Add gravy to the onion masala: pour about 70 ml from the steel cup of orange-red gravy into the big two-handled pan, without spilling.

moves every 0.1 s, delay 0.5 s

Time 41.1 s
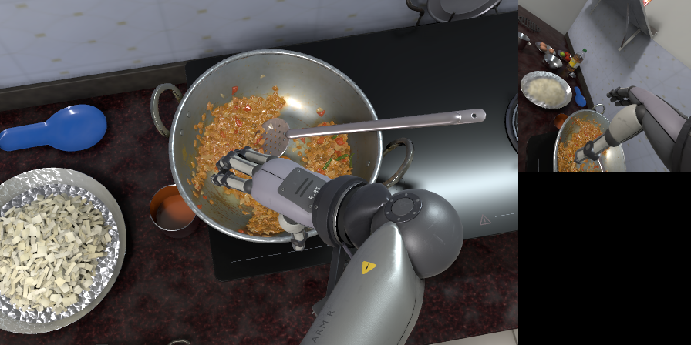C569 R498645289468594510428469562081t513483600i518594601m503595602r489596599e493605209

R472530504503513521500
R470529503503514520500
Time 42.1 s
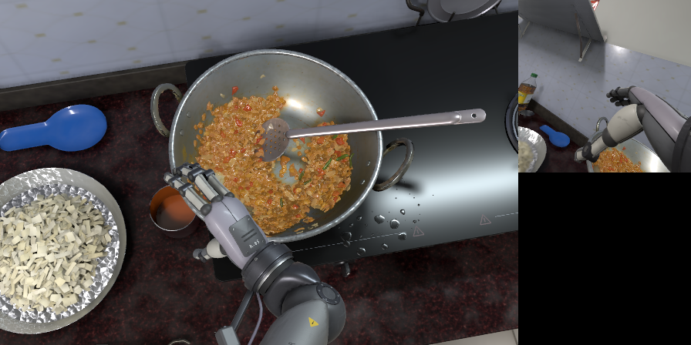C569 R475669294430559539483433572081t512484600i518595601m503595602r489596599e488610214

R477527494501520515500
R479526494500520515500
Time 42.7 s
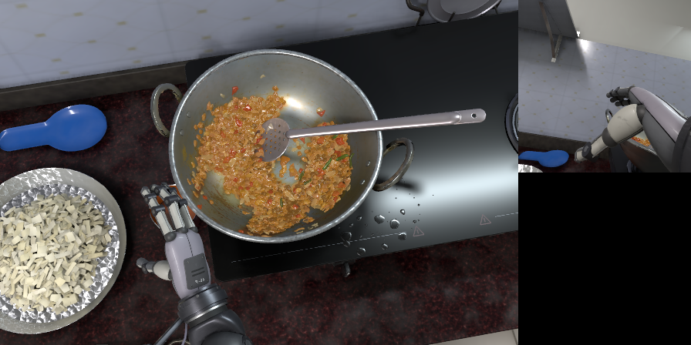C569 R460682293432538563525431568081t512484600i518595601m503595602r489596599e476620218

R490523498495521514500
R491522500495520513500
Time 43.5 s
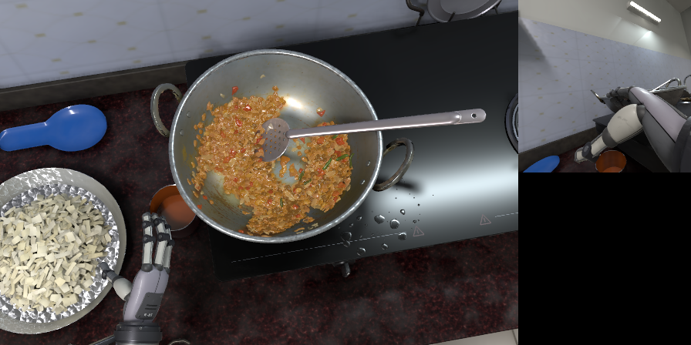C569 R451698293458524587572451548081t512484600i518595601m503595602r489596599e469633224

R498520505492519514500
R499520505492519514500
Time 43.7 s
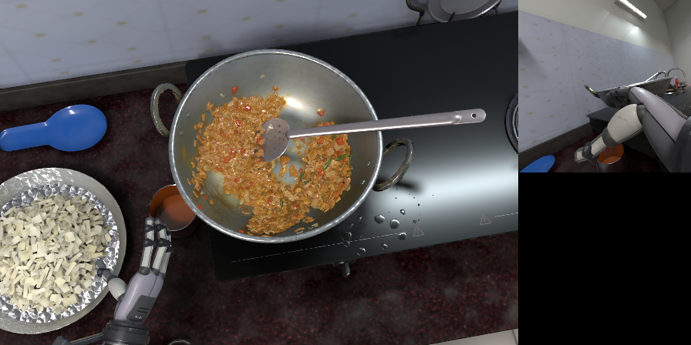C569 R450701293466524591581458541081t512484600i518595601m503595602r489596599e469636226

R501520506493519514500
R501519506493518513500
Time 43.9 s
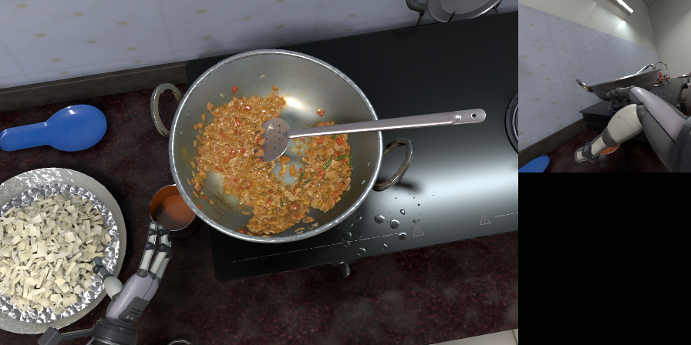C569 R450705294474526593588467533081t512484600i518595601m503595602r489596599e469639229

R502517505494516511500
R502513504495513509500
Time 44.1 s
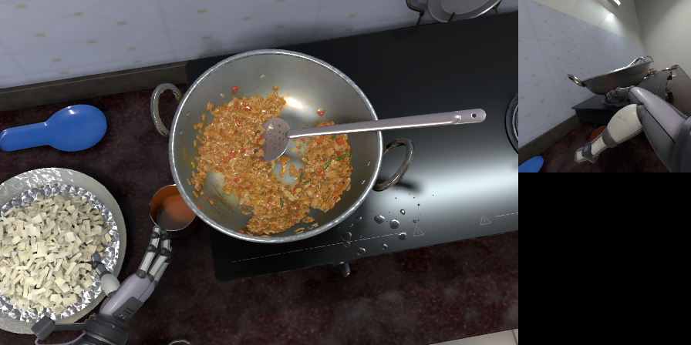C569 R450708295483528594594475525081t512484600i518595601m503595602r489596599e469642231

R502510502496510507500
R501506501497507505500
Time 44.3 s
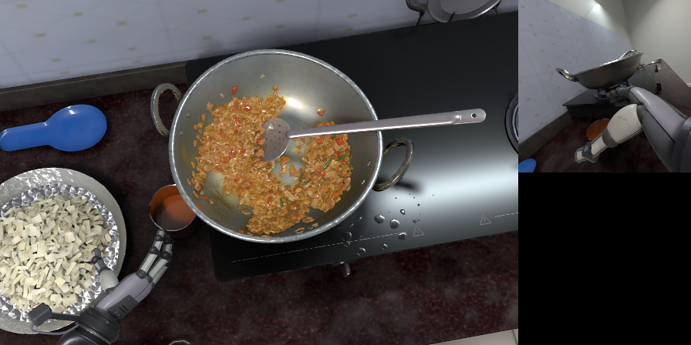C569 R450712296490531595597484515081t512484600i518595601m503595602r489596599e469645234

hold
hold
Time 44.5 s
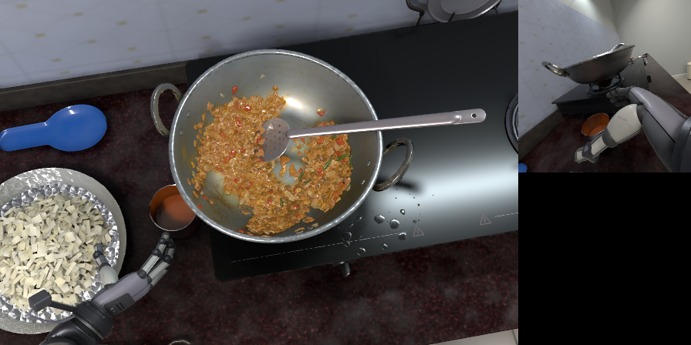C569 R450715297498534594599491505081t512484600i518595601m503595602r489596599e470648236

R501499499
hold
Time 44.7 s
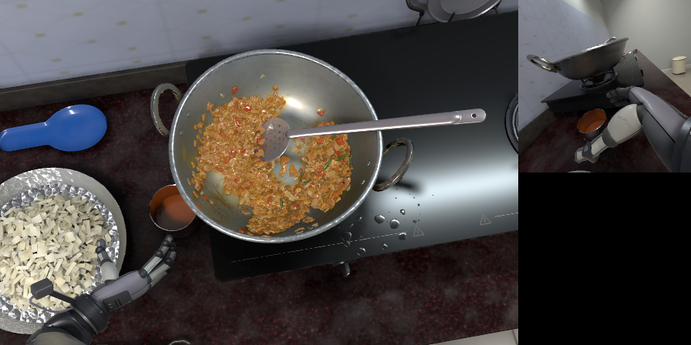C569 R451718298503537593600496498081t512484600i518595601m503595602r489596599e470651237

hold
hold
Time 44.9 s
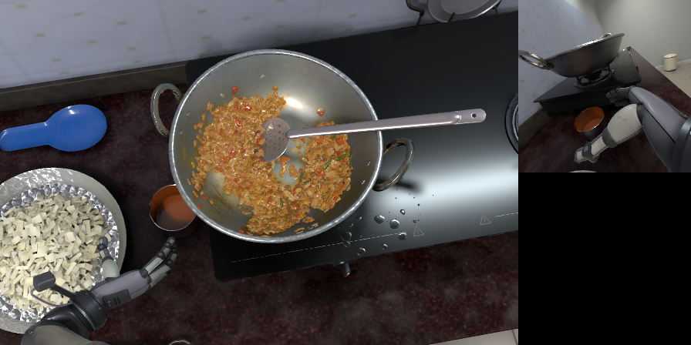C569 R451719298506539592600499494081t512484600i518595601m503595602r489596599e470652237

hold
R500498498
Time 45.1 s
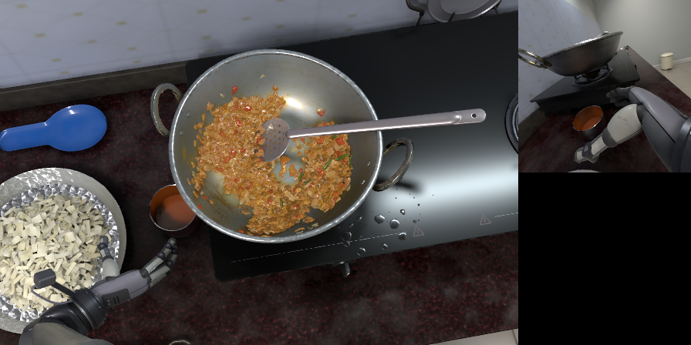C569 R451719298506539592600500493081t512484600i518595601m503595602r489596599e470652237

hold
hold
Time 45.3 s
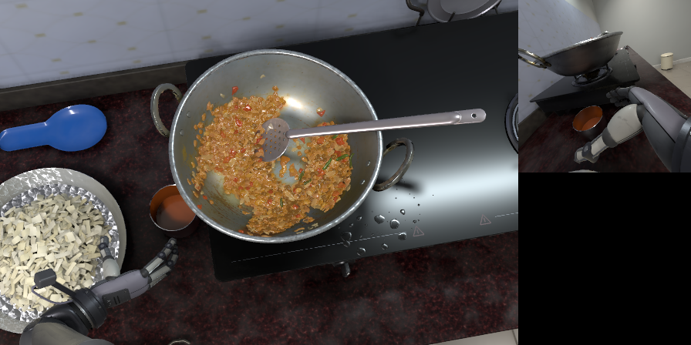C569 R451719298506539592600500494081t512484600i518595601m503595602r489596599e470652238

R500498498
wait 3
R504505501
R507511505
R513520512
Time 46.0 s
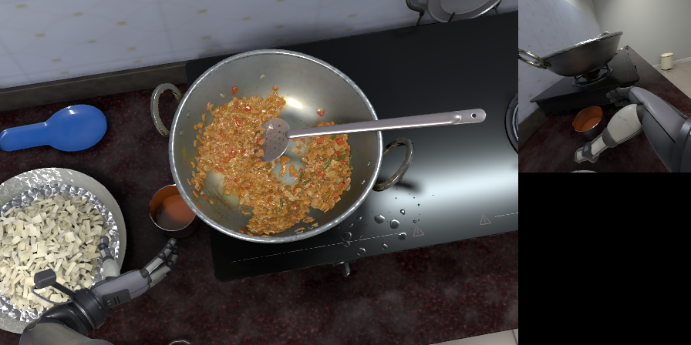C569 R451719298506539592600500494081t512484600i518595601m503595602r489596599e470651237

R516526517
R519530522
R519530524
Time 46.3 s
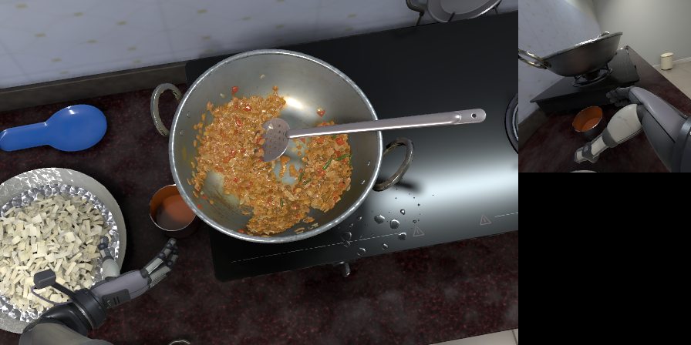C569 R451719298506539592600500494081t512484600i518595601m503595602r489596599e470651237

R516526525
R512522523
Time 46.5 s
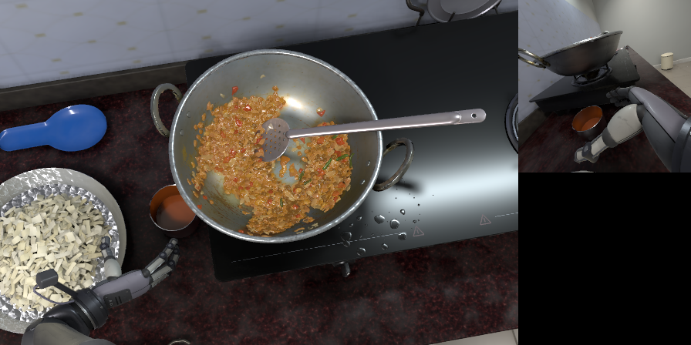C569 R452721299506539592600500494081t512484600i518595601m503595602r489596599e471653238

R509517520501500501500
R507513517
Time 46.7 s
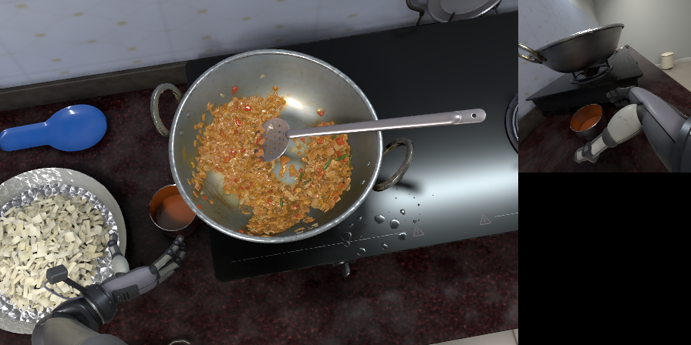C569 R455726302506539592600500494081t512484600i518595601m503595602r489596599e471657240

R505509513
R503506510
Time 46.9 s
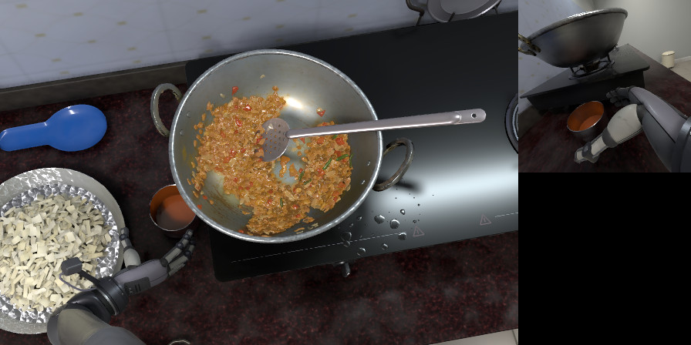C569 R458731306506539592600500493081t512484600i518595601m503595602r489596599e472662242

hold
hold
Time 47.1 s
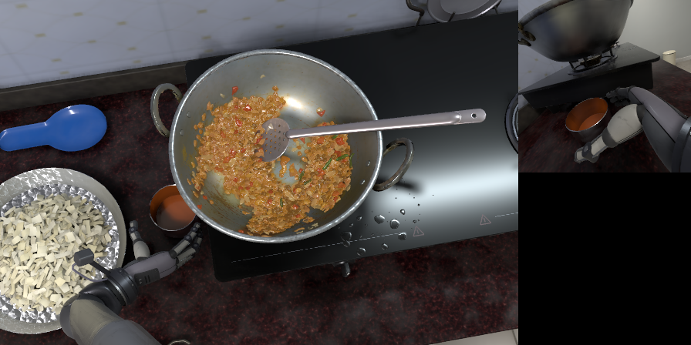C569 R460735310506539592600500493081t512484600i518595601m503595602r489596599e473666243

hold
hold
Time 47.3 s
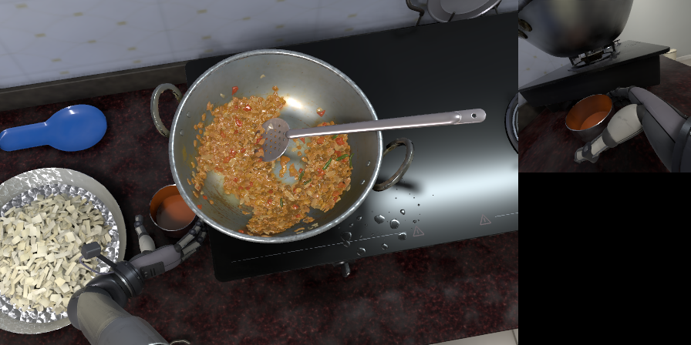C569 R461737313506539592600500493081t512484600i518595601m503595602r489596599e474669243

Rt500506503i500495503m500496503r500493503
hold
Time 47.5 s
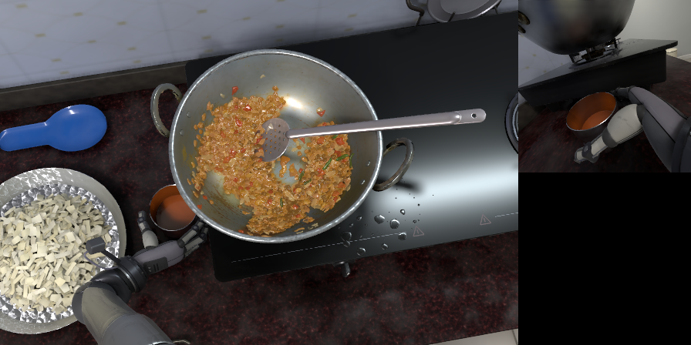C569 R462738315506538592600500493081t512484600i518595601m503595602r489596599e474670244

Ri500494503m500495503
Rt500506502m500494501r500495501
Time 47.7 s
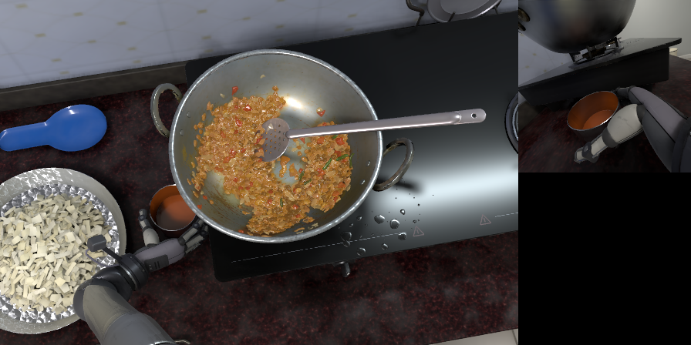C569 R462738316506539592600500493081t512484600i518595601m503595602r489596599e474670244

Ri500499500m500494500r500494500
Ri500501500m500495500
Rt500497499m500494500r500495500
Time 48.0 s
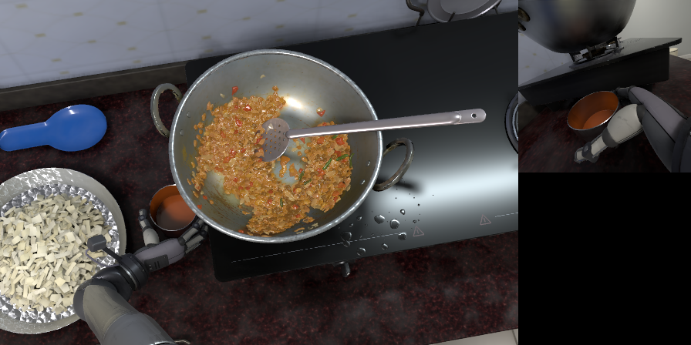C569 R462738316506539592600500493081t512485601i518594602m503594603r489593601e474670244

Rm500494500r500495500
Rm500499500r500495500
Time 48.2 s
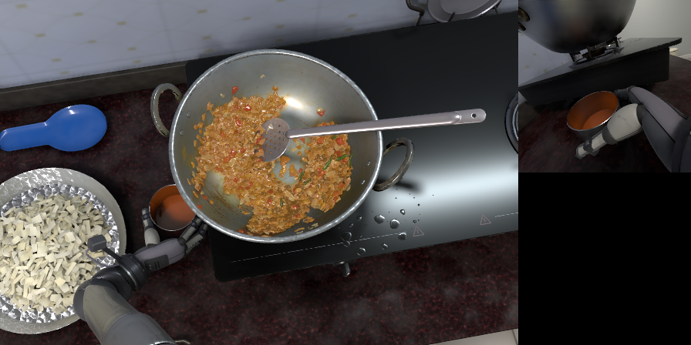C569 R462738315506539592600500493081t513489603i518590604m503591605r489590602e474670244

Rt500515503i500494502m500498500r500499500
Rt501527504i499488503m500496501
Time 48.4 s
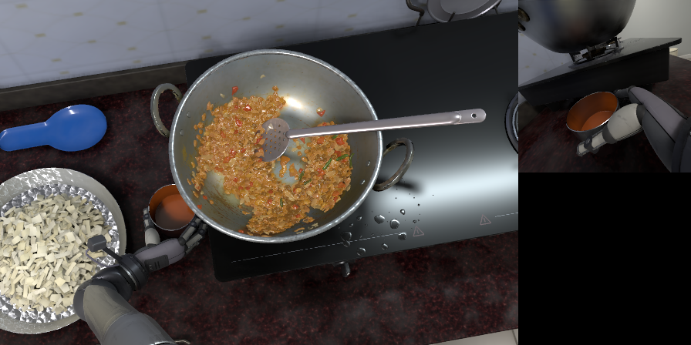C569 R462738315506539592600500493081t513491604i518590604m503587605r490586602e474670244

Rt501534503i499484504m500493501
R500495499t501529502m500491501r500494501
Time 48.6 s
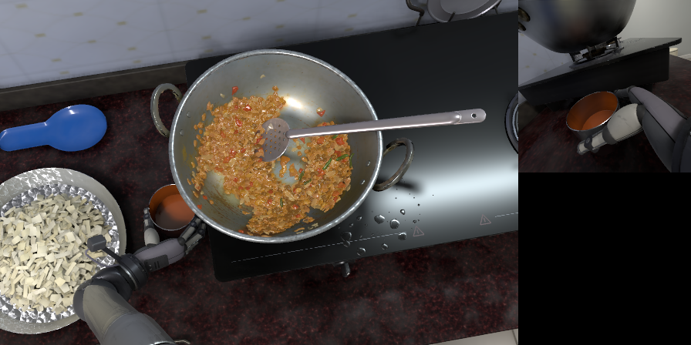C569 R462738315506539592600500493081t512490603i518591603m503585605r490583602e474670244

R499489498t501529500i500486503m500488500r500492501
R497479496i500485504
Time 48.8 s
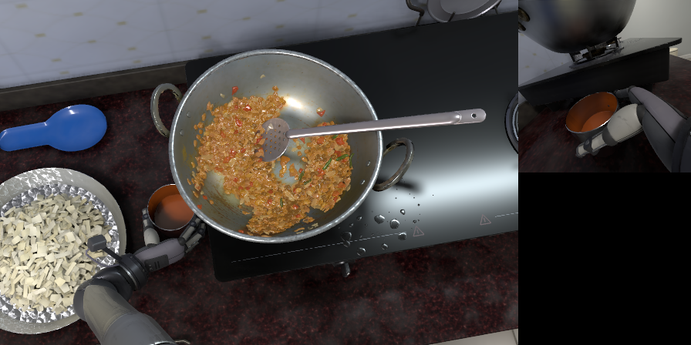C569 R462738316506539592600500493081t512488603i518591604m503583605r490581602e474670244

R494469492500500500500r501494501
R490457487
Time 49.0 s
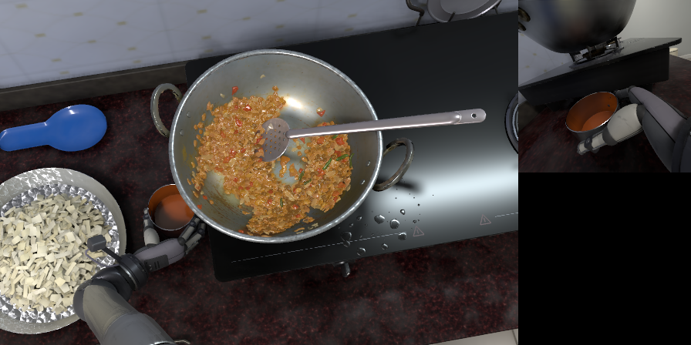C569 R461738315506539592600500493079t513494604i517587605m503584605r489583602e474670244

R487447482
R485439479
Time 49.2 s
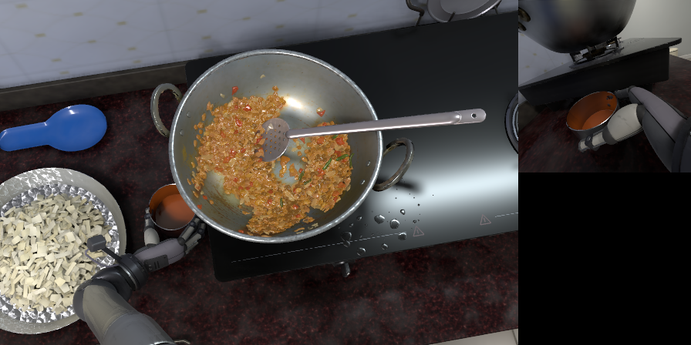C569 R461738315506539592600500493079t513495605i517588605m503584605r489583602e474669244

R485435477500501500500e501450486
R486434477
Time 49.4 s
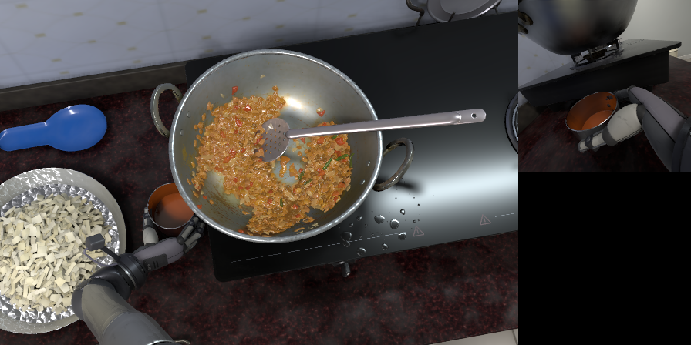C569 R461735315506539592600500493079t513494604i517587605m503583605r489581602e474666244

R488434477500502500500
R492433477
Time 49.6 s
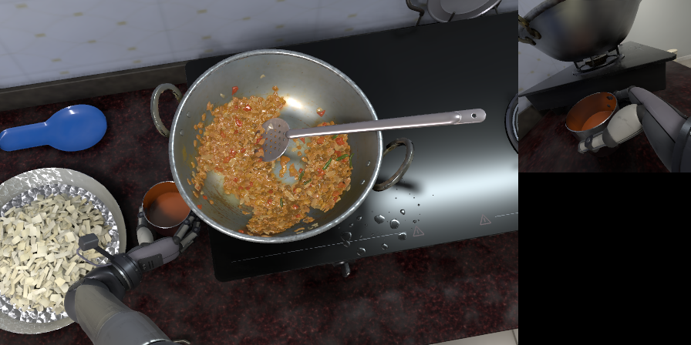C569 R459728313506539592600500494079t512493604i517587605m503582605r489581602e474659243

R497432479501503500500
R503432481501503500500
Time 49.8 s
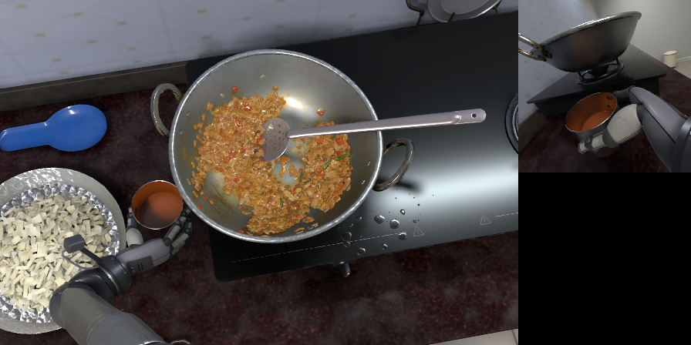C569 R457718310506539592600500494079t512493604i517587605m503582605r490581603e475650241

R510432484501503500500
R520436488498503499500t500531501i500487503m501491500r500496500
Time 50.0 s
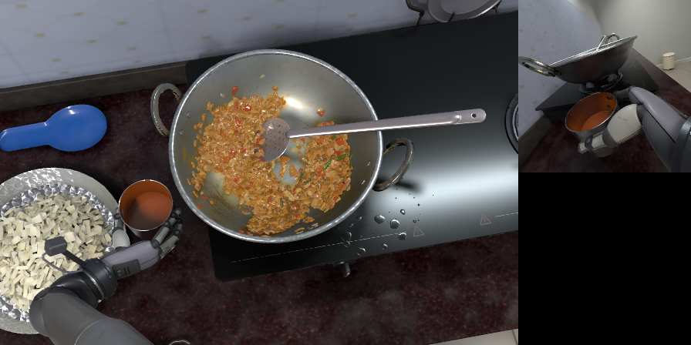C569 R454708306506539592600500493079t512493604i517587605m503582605r490581603e475642239

R533441494496503498500
R545451501491503497500
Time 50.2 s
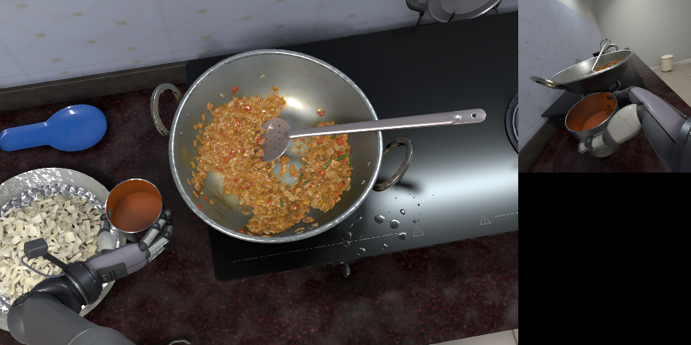C569 R453697303507539592600500492079t512493604i517587605m503582605r490581603e477635236

R555464508486503496500
R561478513481502494500
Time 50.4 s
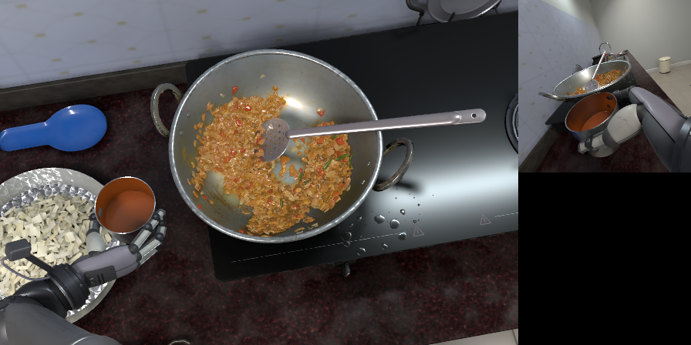C569 R453686300509539592600500490079t512493604i517587605m503582605r490581603e481628234

R564490517479501493500
R565499520478500493500
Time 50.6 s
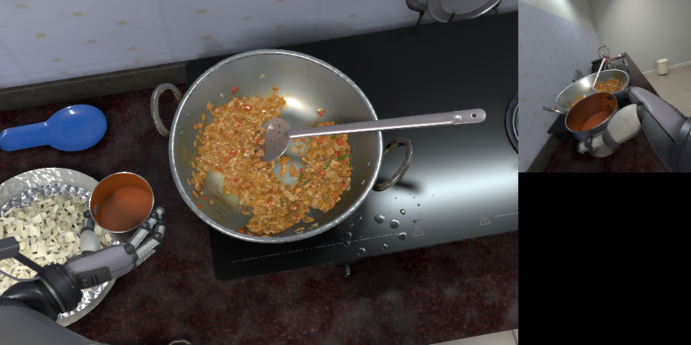C569 R456676298510540591599500489079t512493604i517587605m503582605r489581602e486622232

R564505521478500494500
R560507521478500494500
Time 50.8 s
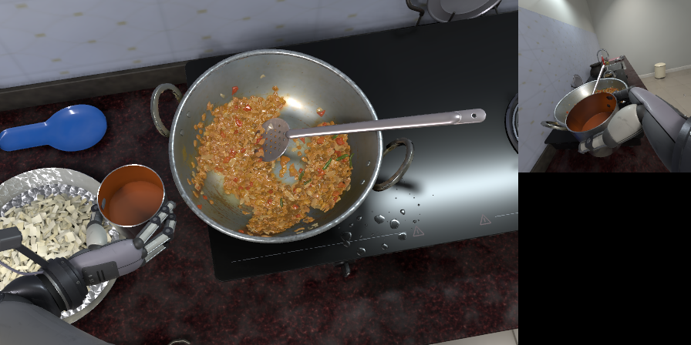C569 R464668299512544589599498487079t512493604i517587605m503582605r489581602e494617232

R553507519478500493500t502531501m500491500r500495501
R540505515479500493500
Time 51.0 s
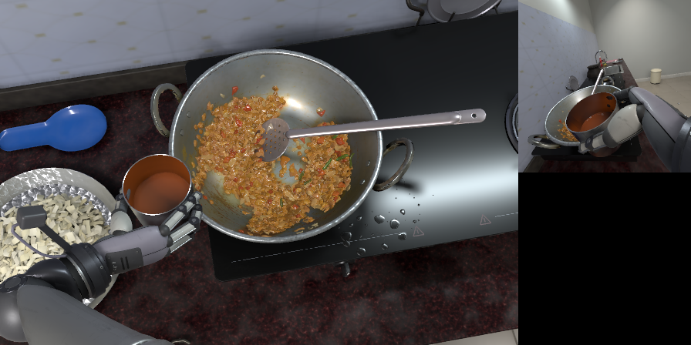C569 R474665301515553583599493487079t511493604i517587605m503582605r489581602e503614233

R525502510481500494500
R512500505484501495500
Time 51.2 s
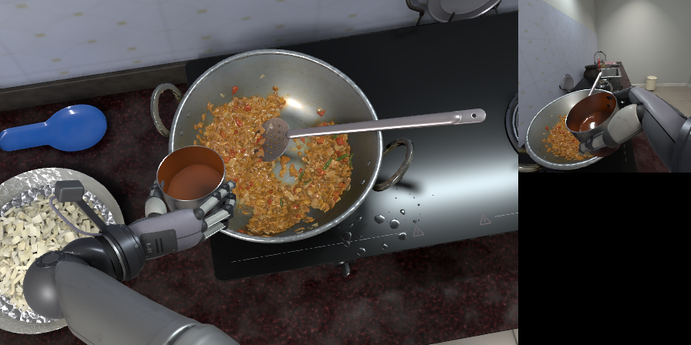C569 R485666304517563576599488488079t511493604i517587605m503582605r489581602e512613235

R504498502488501496500
R500498501492500497500
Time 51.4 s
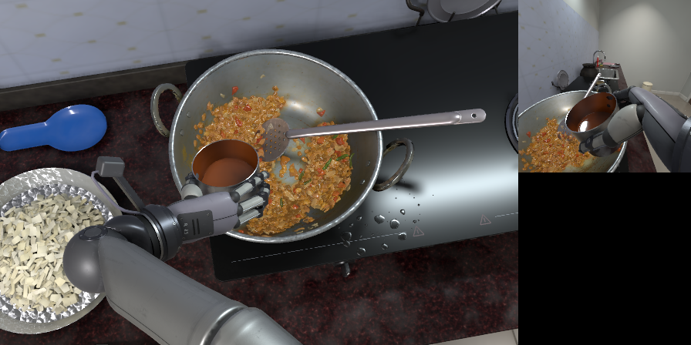C569 R495667308519571568598483490079t512493604i517587605m503582605r489581602e518614237

hold
hold
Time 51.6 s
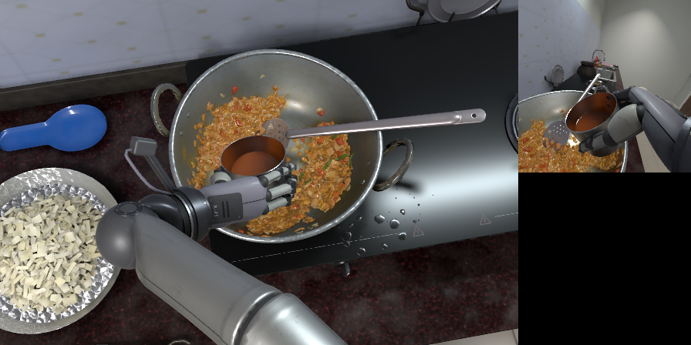C569 R502669310522578558597478493079t512493604i517587605m503582605r489581603e520615238

hold
R500499498500500500500
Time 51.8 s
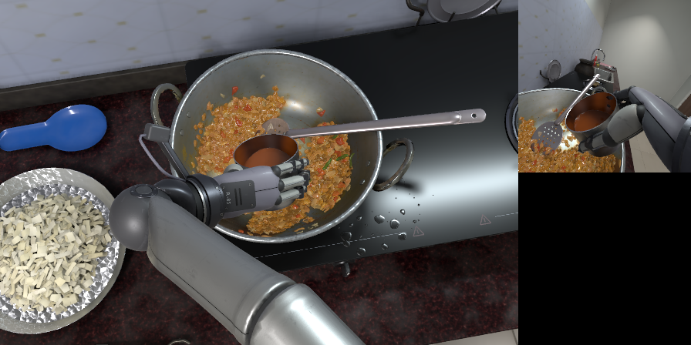C569 R504669311524583551597475494079t512493604i517587605m503582605r489581603e520616239

hold
hold
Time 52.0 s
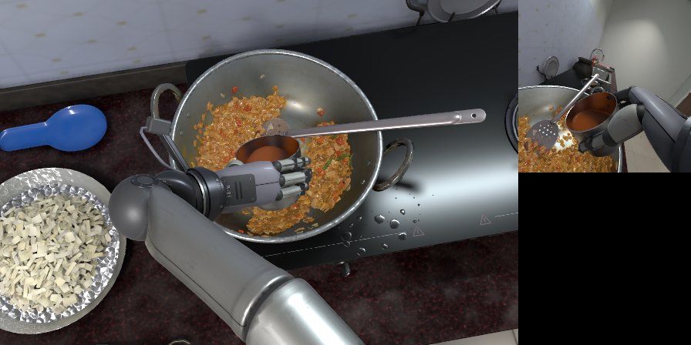C569 R504669311526584547596473495079t512493604i517587605m503582605r489581603e519617239

hold
hold
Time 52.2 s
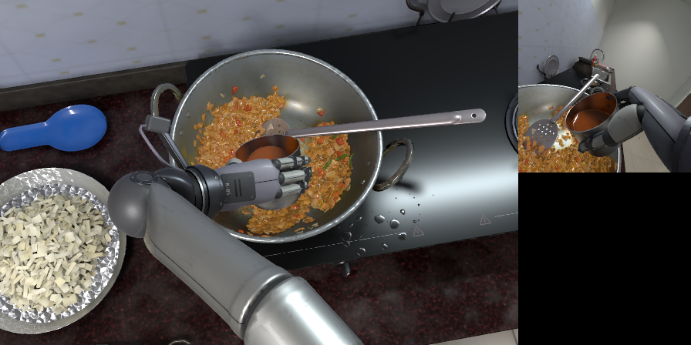C569 R504669311526585547596473496079t512493604i517587605m503582605r489581603e519617240

hold
hold
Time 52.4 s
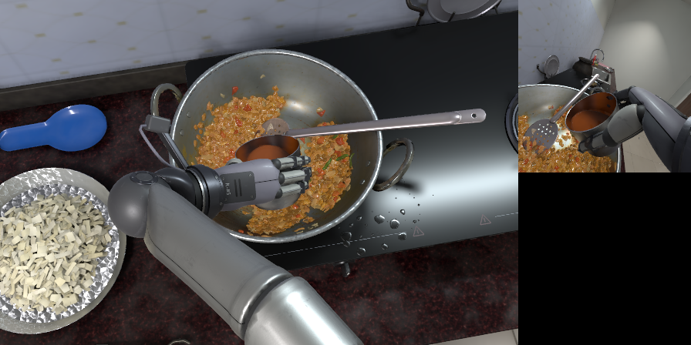C569 R504669311526585547596473496079t512493604i517587605m503582605r489581603e519617240

hold
hold
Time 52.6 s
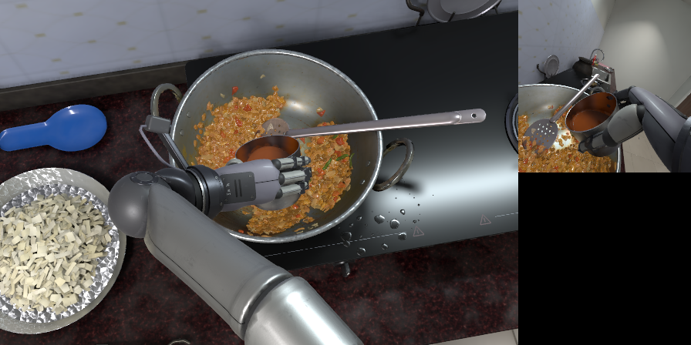C569 R504669311526585546596473496079t512493604i517587605m503582605r489581603e519617240

hold
hold
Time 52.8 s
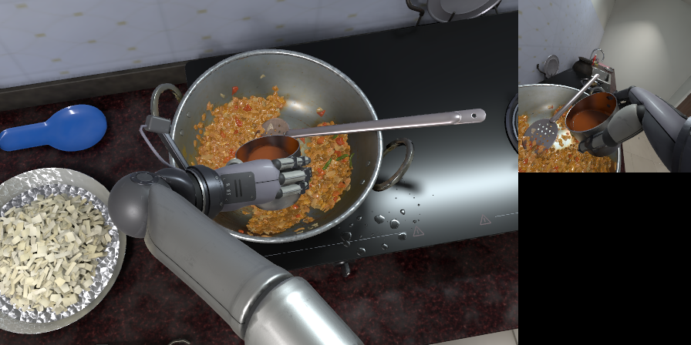C569 R504669311526585546596473496079t512493604i517587605m503582605r489581603e519617240

R499498500497500499500
R499498501493500498500
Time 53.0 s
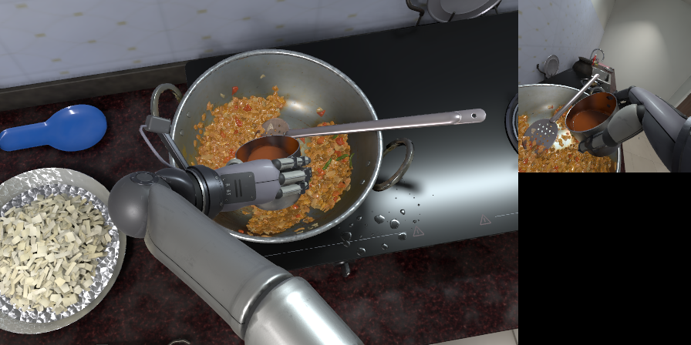C569 R504669311526585546596473496079t512493604i517587605m503582605r489581603e519617240

R499498502488500497500
R499498503486500496500
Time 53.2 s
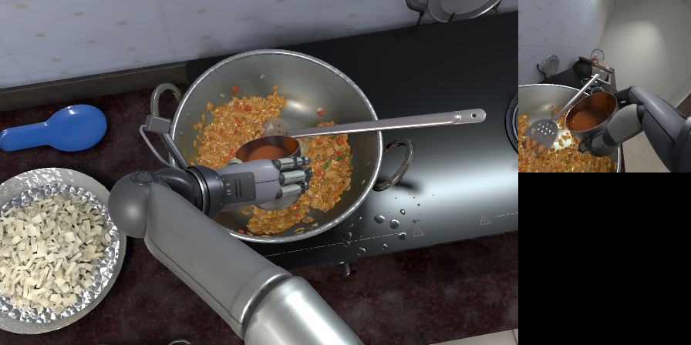C569 R504669311526585546596473496079t512493604i517587605m503582605r489581603e519617240

R499499503486500495500
R499499503487500496500
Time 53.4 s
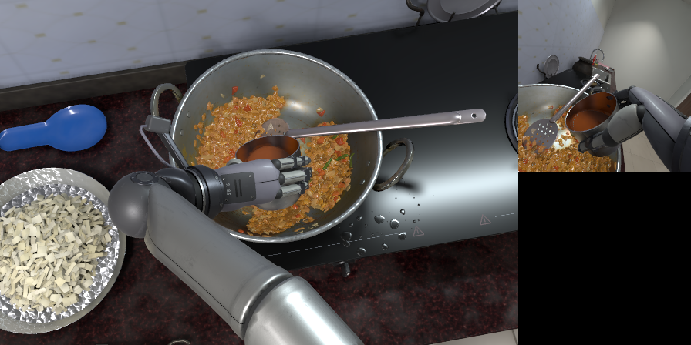C569 R504669311526585546596473496079t512493604i517587605m503582605r489581603e519617240

R499499503487500496500e485508506
R499499503488500497500
